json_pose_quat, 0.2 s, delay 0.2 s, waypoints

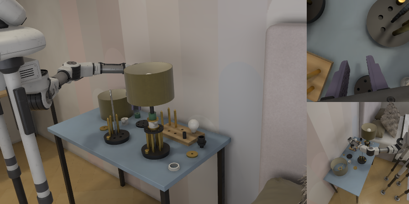R 805 26 159, -28 -18 -94, -52 85 0, 30. Base. Camera -259 -1215 802, 65 67 -35, 69 -72 -8
{"arm": {"position": [0.805, 0.026, 0.159], "rotation": [0.163, 0.269, -0.948, 0.048], "gripper": 0.030}, "base": [0.000, 0.000, 0.000]}

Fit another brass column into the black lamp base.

{"arm": {"position": [0.843, -0.035, 0.163], "rotation": [0.151, 0.404, -0.900, 0.069]}, "base": [0.000, -0.001, 0.001]}
